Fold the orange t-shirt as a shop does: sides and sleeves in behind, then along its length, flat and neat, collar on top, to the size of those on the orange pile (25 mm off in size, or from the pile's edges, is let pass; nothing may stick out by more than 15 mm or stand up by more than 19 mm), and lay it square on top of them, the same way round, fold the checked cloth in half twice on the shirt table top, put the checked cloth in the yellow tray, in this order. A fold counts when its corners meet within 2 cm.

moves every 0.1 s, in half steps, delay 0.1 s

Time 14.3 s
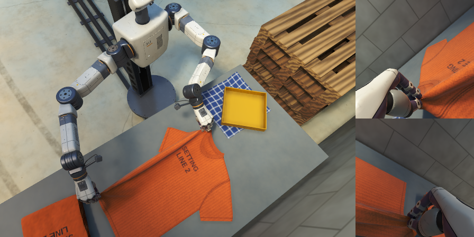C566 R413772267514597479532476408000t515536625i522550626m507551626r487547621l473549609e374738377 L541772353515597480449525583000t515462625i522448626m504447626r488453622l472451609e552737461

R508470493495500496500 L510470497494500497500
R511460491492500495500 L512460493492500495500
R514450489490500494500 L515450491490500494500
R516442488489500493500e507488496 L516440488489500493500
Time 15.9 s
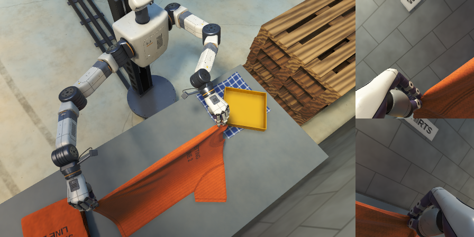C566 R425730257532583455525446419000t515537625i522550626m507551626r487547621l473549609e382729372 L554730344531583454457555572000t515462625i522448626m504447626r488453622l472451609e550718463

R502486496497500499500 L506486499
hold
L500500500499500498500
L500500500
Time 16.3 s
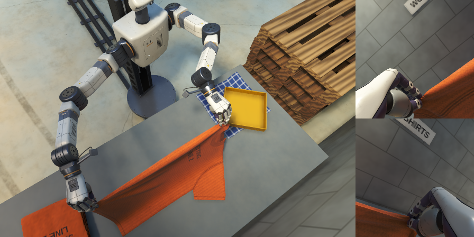C566 R426726256532582453524444420000t515537625i522550626m507551626r487547621l473549609e384728372 L555727343532582453458557570000t515462625i522448626m504447626r488453622l472451609e550717463

hold
hold
hold
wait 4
R498506504 L498506504
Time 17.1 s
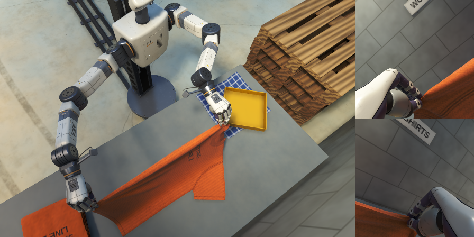C566 R426727256532582453524444420000t515537625i522550626m507551626r487547621l473549609e384728372 L555727343532582453458557570000t515462625i522448626m504447626r488453622l472451609e550717463

R495514508 L497512506
R492522510 L494522510
R491528512 L492528514
R490536518 L489536516
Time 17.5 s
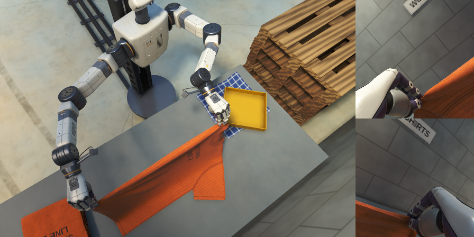C566 R425730257532582453524444420000t515537625i522550626m507551626r487547621l473549609e381730373 L554730344533582452458558570000t515462625i522448626m504447626r488453622l472451609e551718464

R487542522 L488542519
R484544524 L484544524
R484544524501500497500 L485544525
R483542526 L483542526e519512512
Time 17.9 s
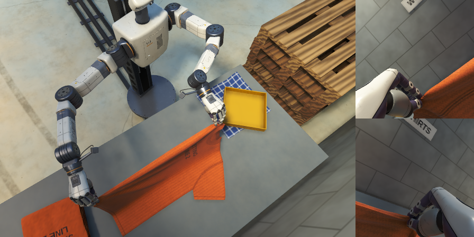C566 R422738261532582452524444420000t515537625i522550626m507551626r487547621l473549609e374735377 L551738348533582452458558570000t515462625i522448626m504447626r488453622l472451609e555722466

R480540528 L481542527e517510513
R479540531 L479538531e517510513
R477538532 L479536531e517516513
R477534532 L480534533e514510512
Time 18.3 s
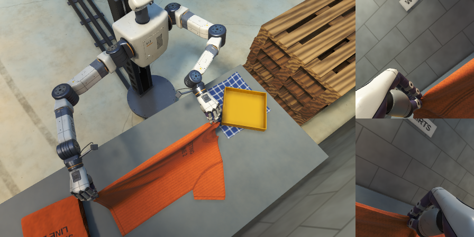C566 R419747267533582452523444420000t515537625i522550626m507551626r487547621l473549609e367739382 L547746354533582452458558570000t515462625i522448626m504447626r488453622l472451609e559725469

R477534532 L477536532
R478534534 L478536534
R478536534 L477536532
R478536534 L478536534
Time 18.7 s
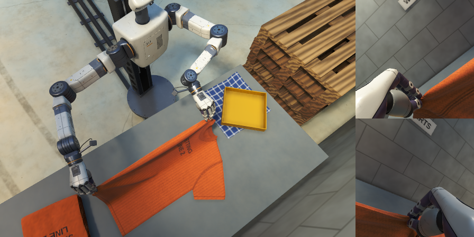C566 R414754274533582453523444420000t515537625i522550626m507551626r487547621l473549609e360743389 L543754361533582452458558570000t515462625i522448626m504447626r488453622l472451609e562727471

R477536532 L478536534
R478536534 L478536534
R478536534 L477536532
R477534532e478520534 L477536532e508508505
